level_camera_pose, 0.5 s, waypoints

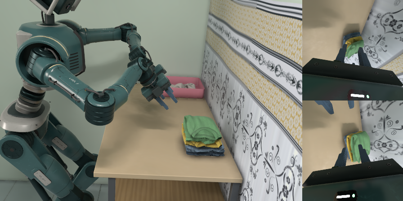R 106 480 1203, 66 73 18, 74 -67 4, 35. L 97 480 1311, 65 70 -28, 74 -67 3, 35. Base. Camera 646, 2 37 93, 100 -6 0
R526620551566573518574433504035 L524620578565570472574433503035 B500500500

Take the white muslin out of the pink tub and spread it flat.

B502551501
